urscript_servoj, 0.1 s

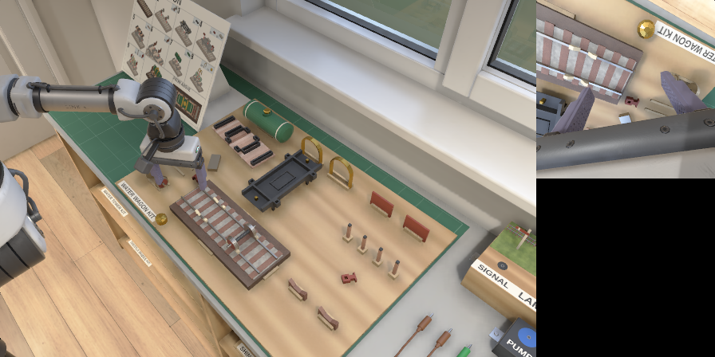R joints -81 89 98 130 -84 -85 -78, 588 97 95, 0 0 -100, -46 89 0, 90. Torso joints 649. Base. Camera 236 -476 817, 49 44 -75, 62 -78 -5
servoj([-1.4054, 1.5495, 1.7158, 2.2768, -1.4617, -1.4783, -1.3596])
rq_move(45)
set_torso([0.649])
set_base([0.000, 0.000, 0.0000])

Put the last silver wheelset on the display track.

servoj([-1.4796, 1.5867, 1.7100, 2.2328, -1.4973, -1.4549, -1.0636])
set_torso([0.637])
